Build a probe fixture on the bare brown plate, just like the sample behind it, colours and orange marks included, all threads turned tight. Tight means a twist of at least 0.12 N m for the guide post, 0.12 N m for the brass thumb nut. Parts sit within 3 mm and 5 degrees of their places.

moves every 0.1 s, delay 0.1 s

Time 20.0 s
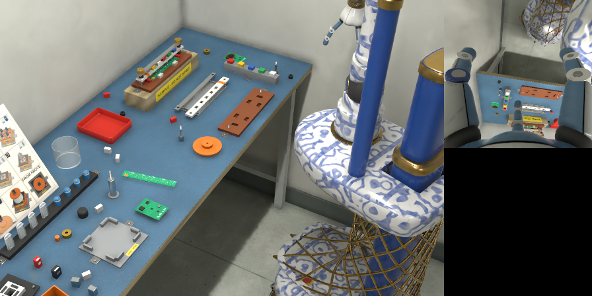C540 R607759689500600501426500433142t500418647i571541647m429541647e604665614

hold
R494500499500499500500t500506500i495497500m505497500
R484500497500497500500t500512500i490494500m510494500
R472500496500495500500t500511500i490494500m510494500
R461500494500494500500t500509499i491495499m509495499
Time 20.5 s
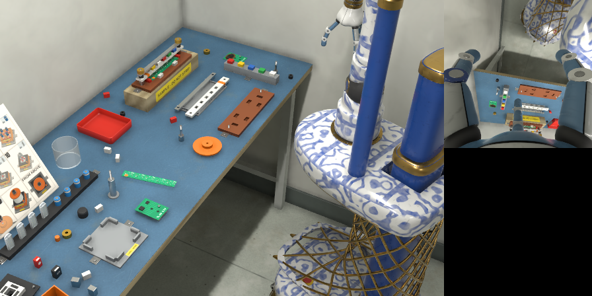C540 R601759688500600501428501430127t500429647i562536647m438536647e604665613

R455500493500493500500t500506500i491495500m509495500
R453499493500492500500t500505500i490495500m510495500
R453499493500492501500t500506500i490494500m510494500
R453500493499492501500t500507500i490494500m510494500
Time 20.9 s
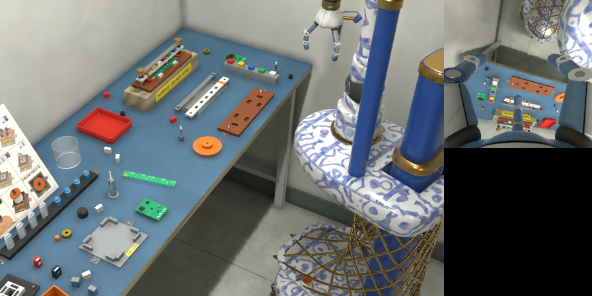C540 R581758685501600501436501423105t500436647i551530647m449530647e603665613

R453500492499492501500t500508500i490494500m510494500
R453500492500492501500t500508500i490494500m510494500
R453500492500492501500t500508500i490494500m510494500
R453500492500492501500t500508500i490494500m510494500
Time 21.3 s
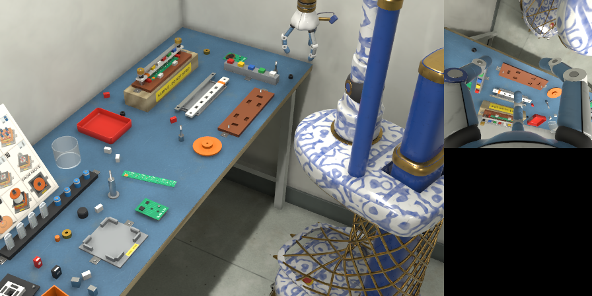C540 R561759681501600501446501416081t500446647i539523647m461523647e601665617

R453500492500492501500t500509500i489494500m511494500
R453500492500492501500t500510500i489494500m511494500
R453500493500493501500t500512500i489494500m511494500
R453501493500493501500t500512500i489494500m511494500
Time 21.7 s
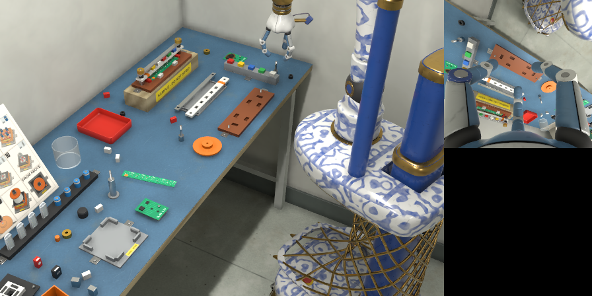C540 R541759677501600501456501410054t500458647i527516647m473516647e596666625

R454503493500492501500t500512500i495497500m505497500
R456507493500492501500t500513500i495497500m505497500
R459511494500493501500t500512500
R462515494500494501500t500504498i492495497m508495497
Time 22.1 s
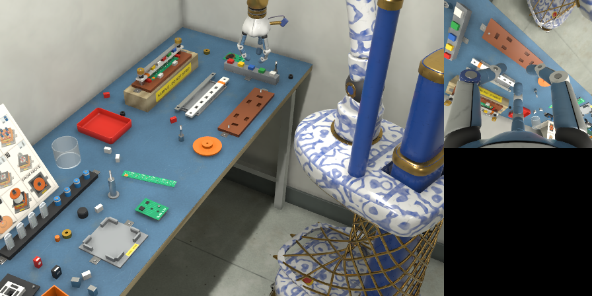C540 R522761674501600500466501406033t500473647i520512647m480512647e587669635

R464518494500494501500t500513494i480489490m520489490
R465520495500494501500t500502499i498499499m502499499
R467521495500495501500t500510498i492495496m508495496
R468521495500495501500t500495503i511506505m489506505
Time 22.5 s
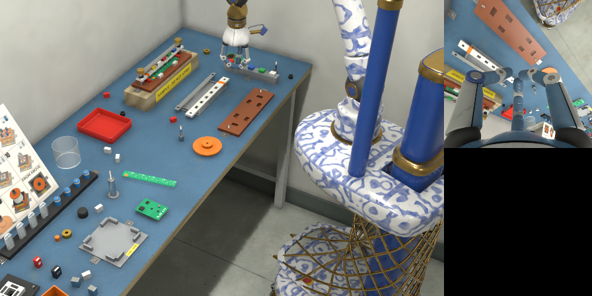C540 R507770671501600500474500403013t500481644i510506643m489506643e577675644

R468521495500494501500t500497503
R467522495500494501500
R467522495500495501500t500499501
R468522495500495501500
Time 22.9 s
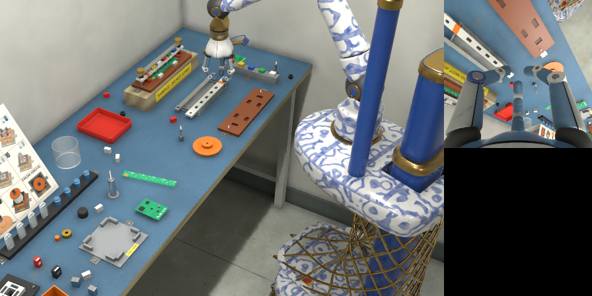C540 R493779669501600499482500402027t500478647i518511646m482511646e565683650

R468522495501495501500
R468522495501495501500
R468521495500495501500
R468521495500494501500
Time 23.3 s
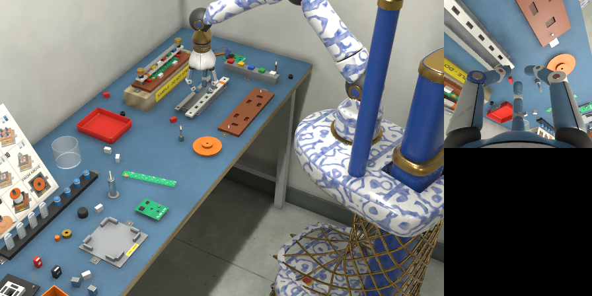C540 R480788666501600500489500401028t500478647i519511646m481511646e553693653

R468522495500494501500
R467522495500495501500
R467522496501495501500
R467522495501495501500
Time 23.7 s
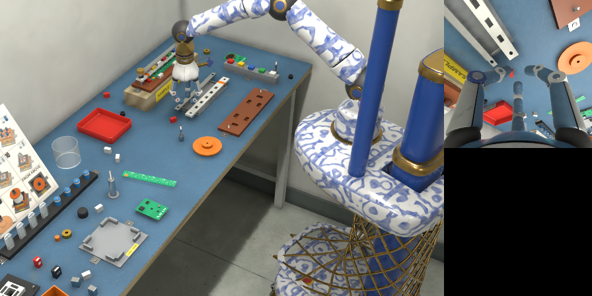C540 R466798664501600500497500400028t500478647i519511646m481511647e541707652

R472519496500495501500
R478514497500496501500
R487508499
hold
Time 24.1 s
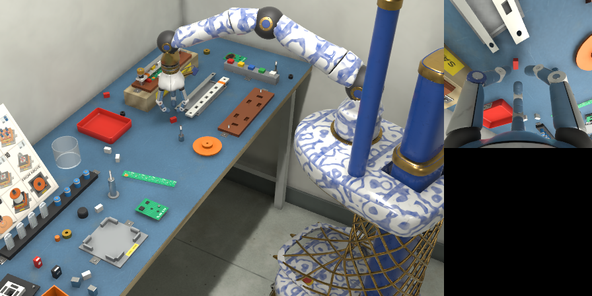C540 R456804662501600499503499400028t500478647i519511646m481511647e533719650

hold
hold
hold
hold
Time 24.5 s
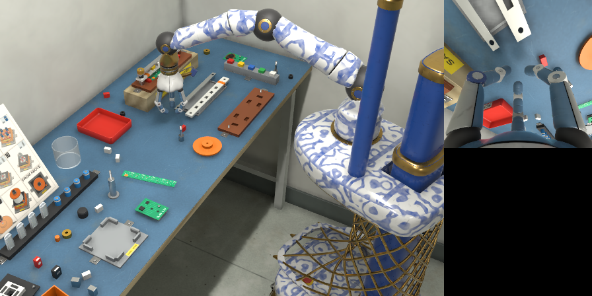C540 R456804662500600500503500400028t500478647i519511646m481511647e534719650

hold
R504497495500505500500
R509495489500512500500
R516495483500520500500
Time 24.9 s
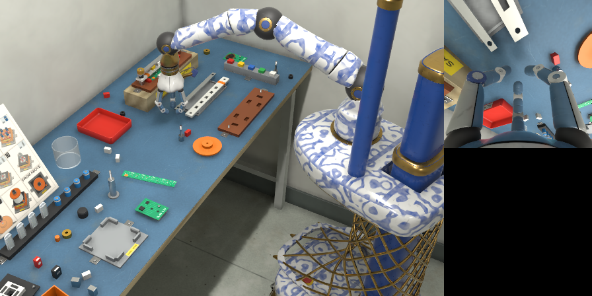C540 R458803660500600500495500400028t500478647i519511646m481511647e535715649

R520497479500526500500
R521499477500528499500
R521502477500527499500
R517504482500521499500
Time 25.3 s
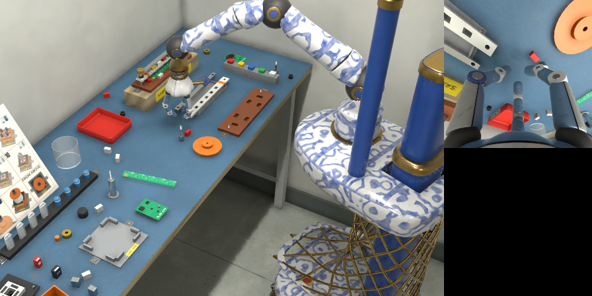C540 R466803651500600500457500410028t500478647i519511646m481511647e539704645

R513504488500516500500
R507503493
hold
R500500500500500499500
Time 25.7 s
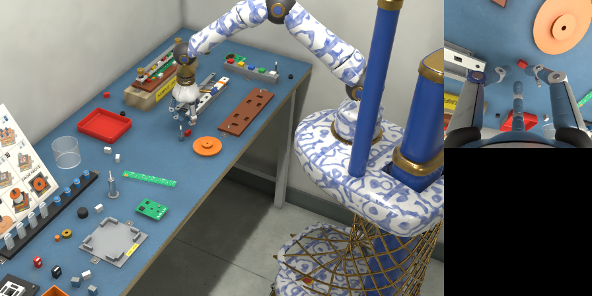C540 R470805647499600500445500417028t500478647i519511646m481511647e541701643

hold
hold
R500503499
R501507498499501500500
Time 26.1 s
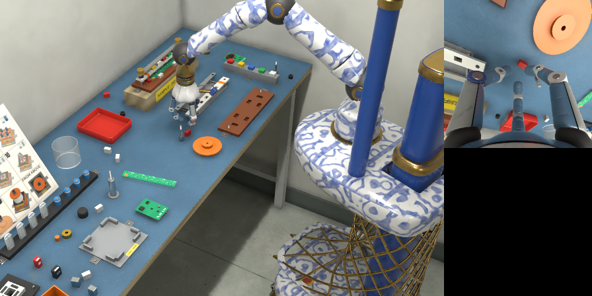C540 R470805647500600500445500417028t500478647i519511646m481511647e540701643

R502512497
R502515497500501500500
R501516497
R501515499
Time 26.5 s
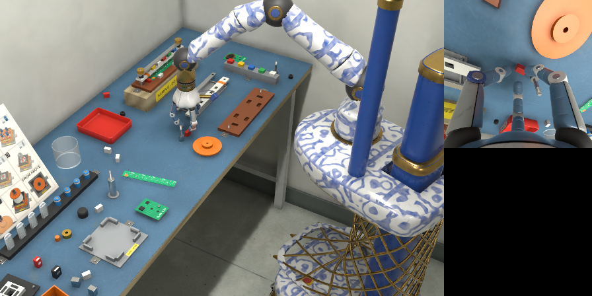C540 R471811646500600500443500418028t500478647i519511646m481511647e539704643

R501511500
R501507500
hold
hold
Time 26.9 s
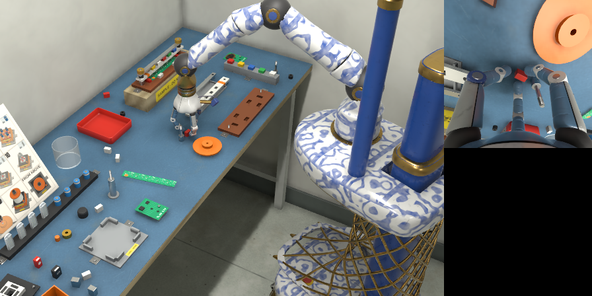C540 R471815646500600500443500418028t500478647i519511646m481511647e538705643

Rt500503500i498499500m502499500
Rt500505500i496498500m504498500
Rt500505500
Rt500505500i496497500m504497500
Rt500505500i496497500m504497500
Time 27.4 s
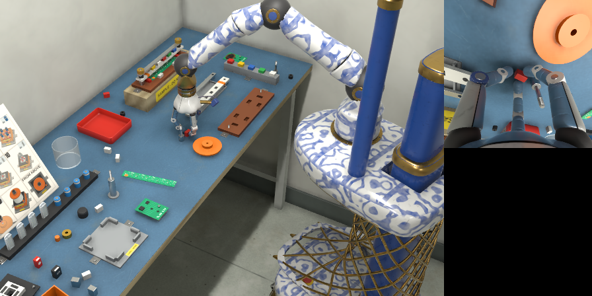C540 R471815646500600500443500418020t500483647i516509647m484509647e538705643

Rt500505500i496497500m504497500
Rt500505500i495498500m505498500
Rt500505500i499500500m501500500
Rt500502499i496499498m504498498
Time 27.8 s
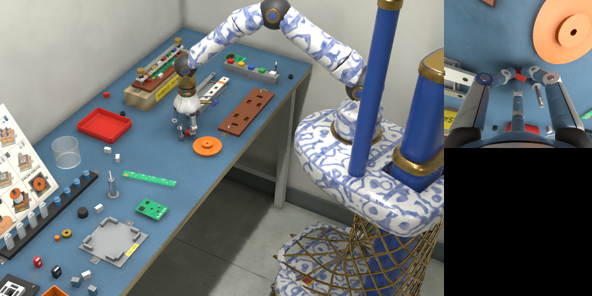C540 R471814646500600500443500418011t500488647i513507647m487507647e538705643

Rt500505497i491495495m509495495
Rt500509495i486492492m514492492
Rt500510494i485491491m515492491
Ri486492492
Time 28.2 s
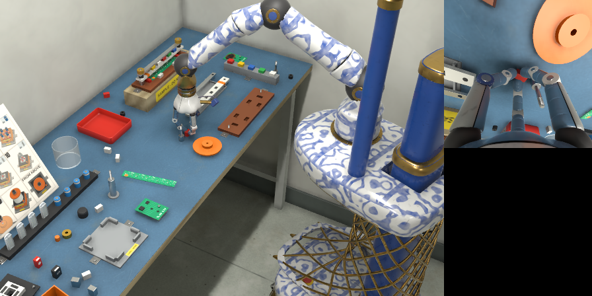C540 R471815646500600500443500418009t500489646i512506647m488506647e538705643

Rt500509495i486493492m514493492
hold
hold
R502495499500499500500
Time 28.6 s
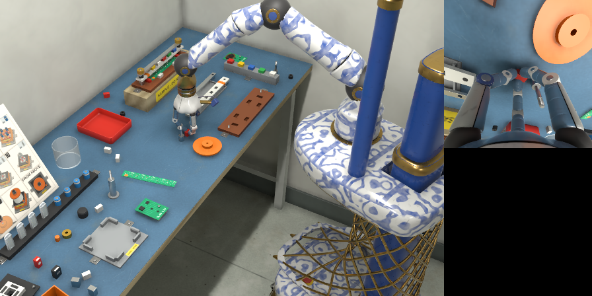C540 R471815646500600500443500418008t500490646i512506646m489506646e538705643

R507489499500497500500
R521484498500492500500
R535482497500486500500
R545482495499482500500
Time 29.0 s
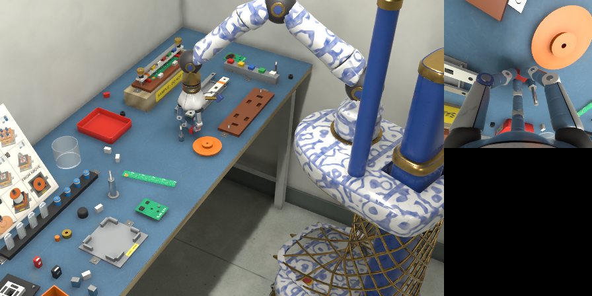C540 R479809645500600500453500412008t500490646i512506646m489506646e544697643

R548485495499480499500
R551489495499477499500
R551493495499475499500
R551496496500471499500
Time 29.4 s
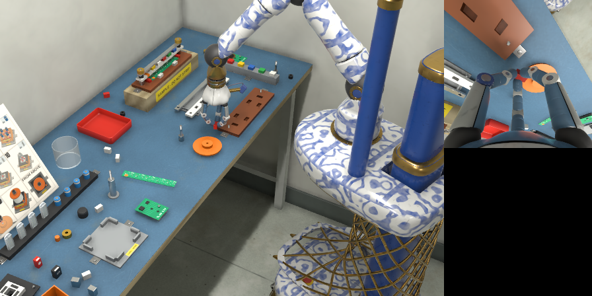C540 R500804643499600499484499401008t500490646i511506646m489506646e559684645

R548498497499468498500
R540499501499465498500
R528500505499464499500
R514501510499463499500
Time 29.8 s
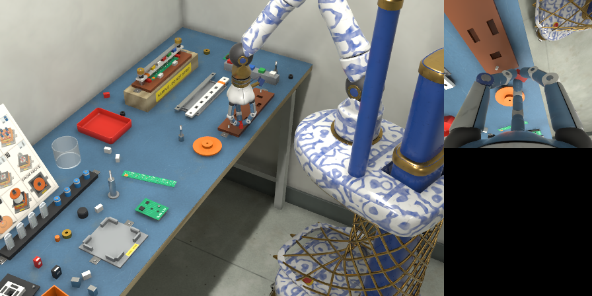C540 R516804644501600499533499406008t500490646i512506646m489506646e569679647

R501501515498463499500
R489505521498463499500
R482509524499465499500t500508496m514494492
R482511521499473500500
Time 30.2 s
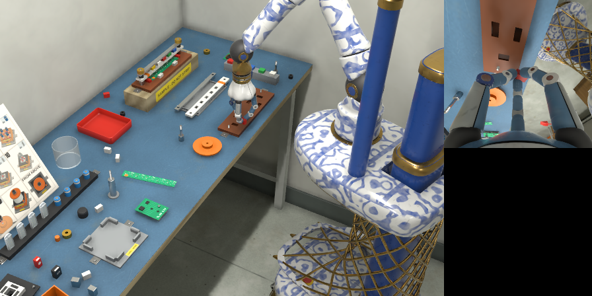C540 R513806652503600498576496436008t500490646i512506646m489506646e569685657

R486511515499481500500
R492506508500490501500
R497502502
R500500500
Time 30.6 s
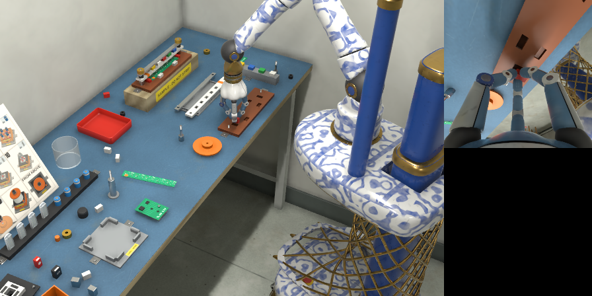C540 R509809656503600498587496450008t500490646i512506646m489506646e567690662

hold
hold
R500501500i485494492
R499503501
R498505501
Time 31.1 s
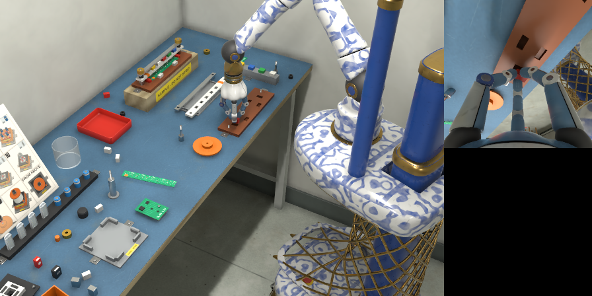C540 R509809656503600498587497450008t500490646i511506646m489506646e566690662

R498507501
R499507501
R500506501
R500505500
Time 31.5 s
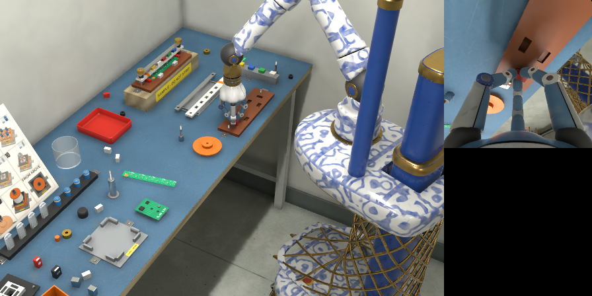C540 R509812656503600498587496450008t500490646i511506646m489506646e565692663

R500503500
R500501500
R500500500
hold
Ri485494491m515495492
Rt500506497i488495494m511496494
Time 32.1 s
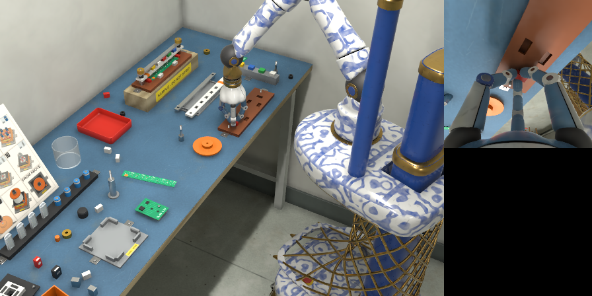C540 R509813656503600498587497450008t500490646i511506646m489506646e564693663

Rt500502499i496498498m504499498
Rt500499500i501500500m499500500
Rt500499500i501501500m499500500
Rt500498500i501501500m499501500
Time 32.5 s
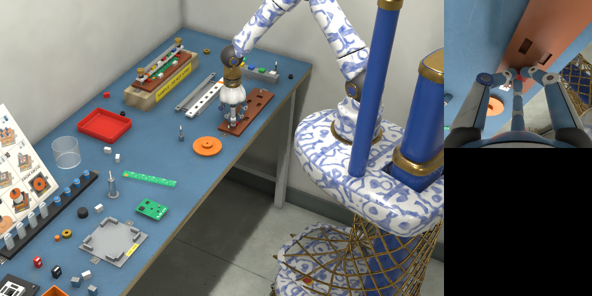C540 R509813656503600498587497450011t500489646i513507647m487507647e564693663

Rt500498500i502501500m498501500
Rt500494500i505503500m495503500
Rt500492501i505504500m495504500
Rt500493500i504503500m496503500
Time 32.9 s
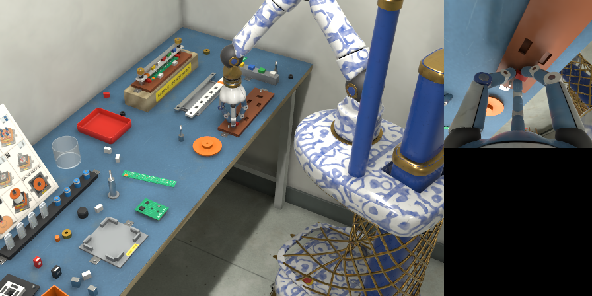C540 R509813656503600498587497450018t500484646i516508647m484508647e564693663

Rt500496500
hold
hold
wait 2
R500495500
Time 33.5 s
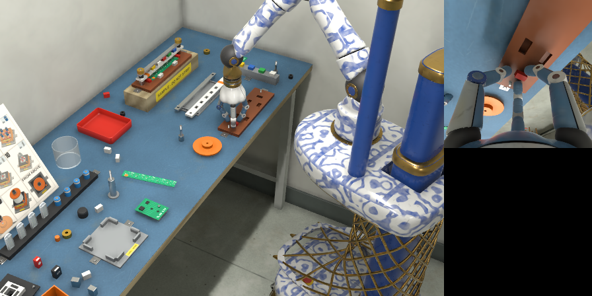C540 R509813656503600498587497450027t500479646i519511647m481511647e564693663

R498489499
R491481496
R481476492501501500500t500499500
R472473488
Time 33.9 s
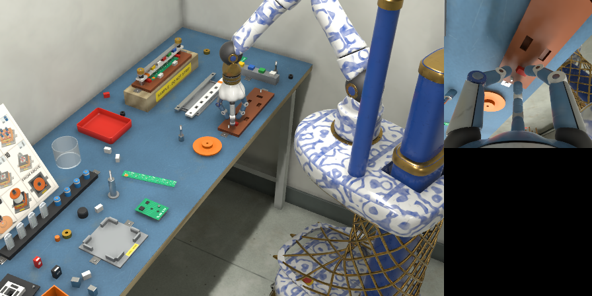C540 R506807655503600498587497450027t500479646i519511647m481511647e565690661

R466473486500501501500
R463476485500502501500
R461480484
R458487482501502501500
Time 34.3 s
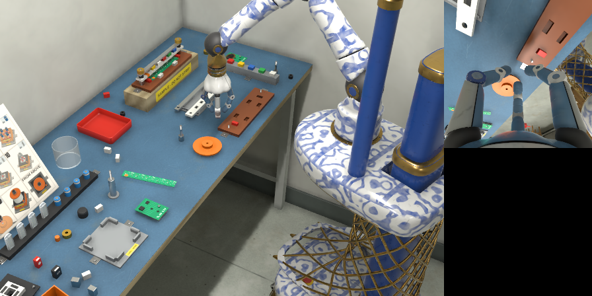C540 R491796649502600499585498448027t500478646i519511647m481511647e558692657

R458494482
R458498482500501501500
R458501483500501502500
R467505486501502502500
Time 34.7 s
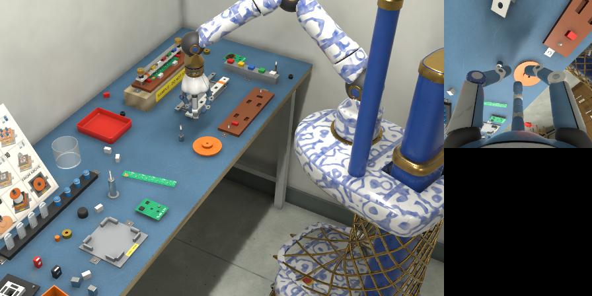C540 R474794641502600499584498446027t500478646i519511647m481511647e546700652

R478506491
R489504495
hold
hold
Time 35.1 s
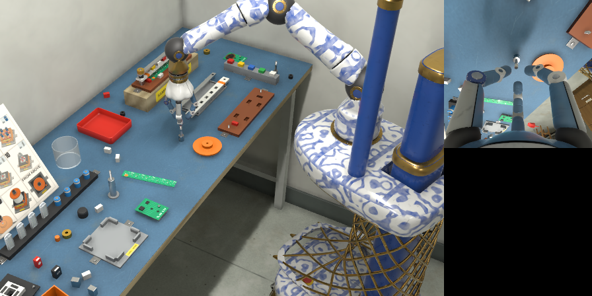C540 R465796637500600500584500445027t500478646i519511647m481511647e541705649

hold
R500504501
R499510502
R498516502
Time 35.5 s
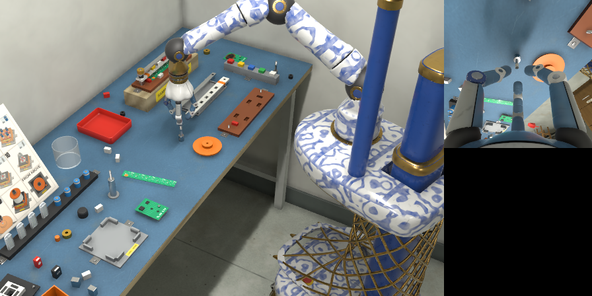C540 R465797638500600500584500445027t500478646i519511647m481511647e540705649

R498520501
R499522500
R500522500
R501522500
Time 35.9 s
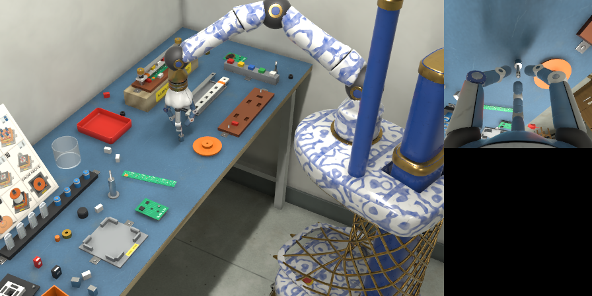C540 R465806638500600500584500445027t500478646i519511647m481511647e538710650

R500520500
R500515500
R500509500
hold
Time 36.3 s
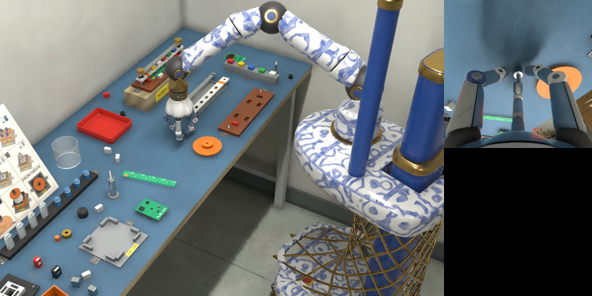C540 R465813638500600500584500445027t500478646i519511647m481511647e536713650

hold
R500500500
Rt500504500i495497500m505498500
hold
Rt500504500m505497500
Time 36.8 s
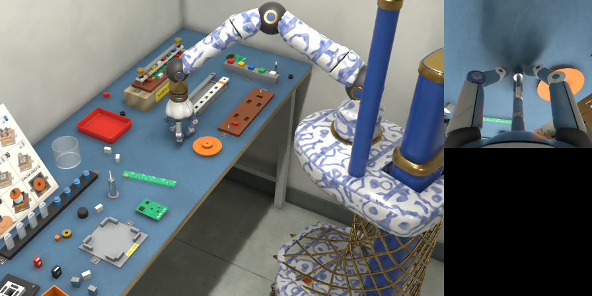C540 R465814638500600500584500445024t500480646i517510647m483510647e536713650

Rt500504501i495497500m505497500
Rt500504501i495497500m505497500
Rt500505500i499500499m500500499
Rt500506499m500500499
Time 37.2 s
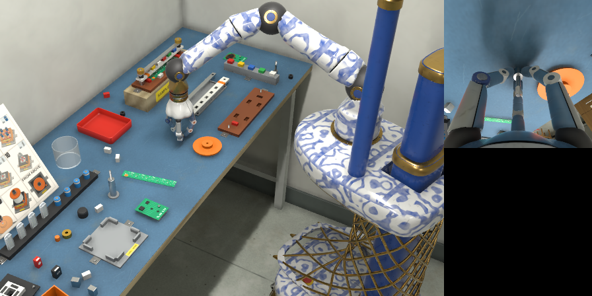C540 R465814638500600500584500445016t500484647i514507648m486508648e536713650

Rt500505497i493496496m507496496
Rt500507496i487492494m514492494
Rt500509495i483489491m518489491
Rt500510495i483491491m516491491
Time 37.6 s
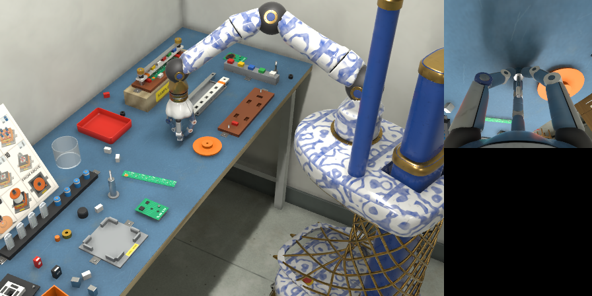C540 R465814638500600500584500445013t500486647i513507647m487507647e536713650

hold
hold
R502494501
R506488502500501500500
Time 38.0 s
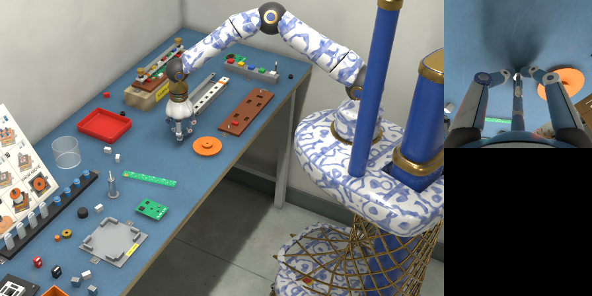C540 R465813638500600500584500445012t500486647i513506647m488507647e537713650

R516481505500502500500
R527478508500504500500
R537480512500505499500
R542485513500506499500
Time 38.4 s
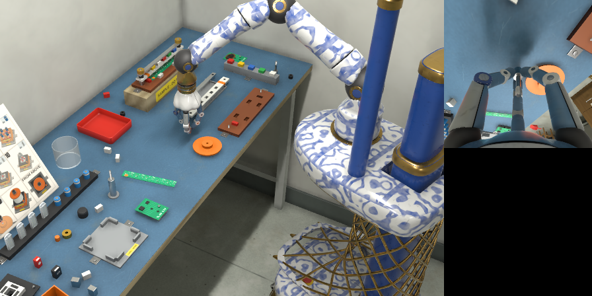C540 R475805641500600501581501441012t500486647i513506647m488507647e545702653

R544491514500506499500i484493492m516493492e532474510
R546496514500506499500
R546500515500506499500
R543502514500506499500
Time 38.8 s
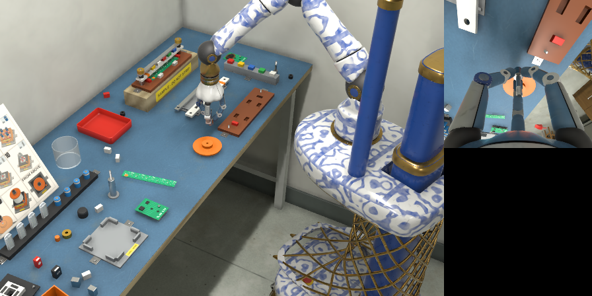C540 R494803648500600501575501434012t500486646i513507647m488507647e559691656

R535504511500505499500
R524505507500503499500
R512504503
R504501501500501499500
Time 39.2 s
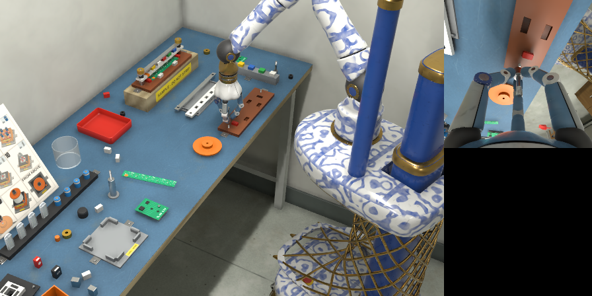C540 R505805651500600501572501430012t500486646i513507647m488507647e565687656

hold
R500499500500500499500
R500500500
hold
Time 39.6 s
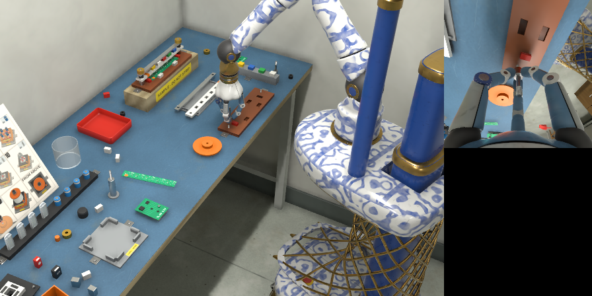C540 R505805651501600501571500430012t500486646i513507647m488507647e564687656

hold
R499501500
R499503500499500499500
R499505500
R500506500
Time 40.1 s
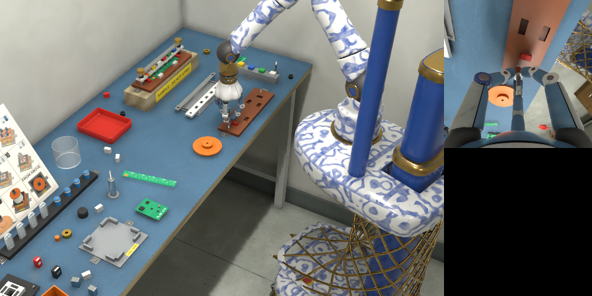C540 R504806651502600500571499430012t500486646i513507647m488507647e563689657

R500506500
R500505500
R500504500
R500503500
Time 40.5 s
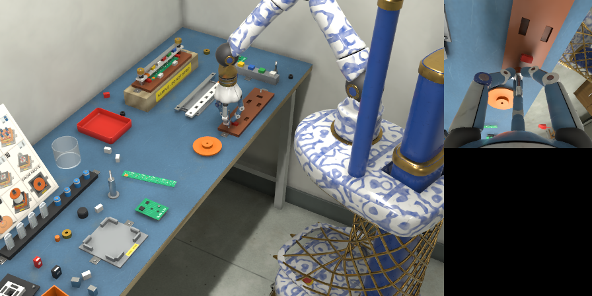C540 R504808651502600500571499430012t500486646i513507647m488507647e562690658

Ri483493491m516493491
hold
hold
R500501500
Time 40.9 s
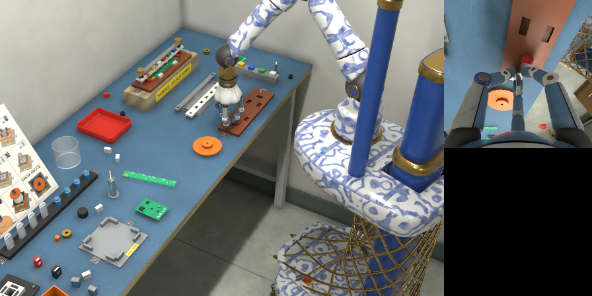C540 R504809651502600500571499430012t500486646i513507647m488507647e562690658

R500502500
hold
R500501501
R500501500500503500500
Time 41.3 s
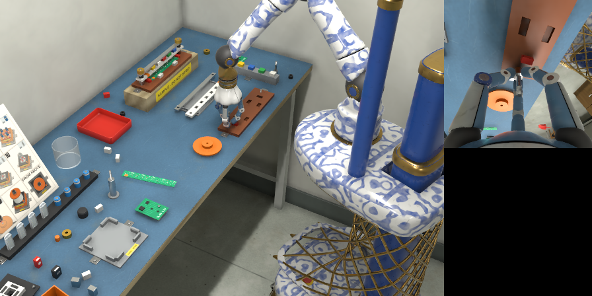C540 R504810651502600500571498430012t500487646i513507647m488507647e561691658

R500500500500507499500
R500500500500518499500
R500501500500529500500
R500500501500542500500
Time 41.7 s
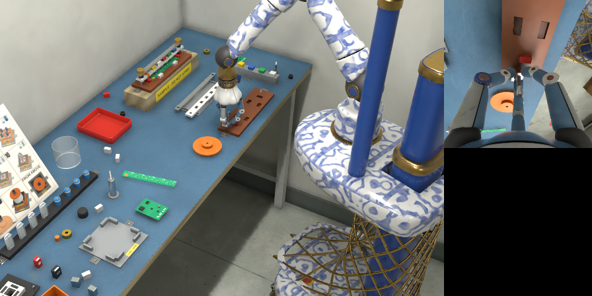C540 R504810651503600499552498414012t500487646i513507647m488508647e561690656

R500500501500551500500
R500501501500555500500i482494491
R500501500500555500500
R500500500500555499500
